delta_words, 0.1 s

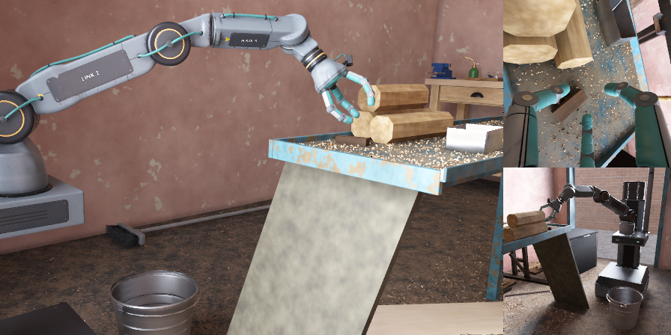R 266 110 1286, 65 73 -21, -4 -24 -97, 61, tips 0 -38 147, 33 19 146, -33 19 146. Camera 970, 1 20 98, 100 -3 0

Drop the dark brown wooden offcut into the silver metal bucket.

R right 6 down 12 away 1 tipnear 1 cw 3 tipright 1 open 1t500500500i500500500m500500500
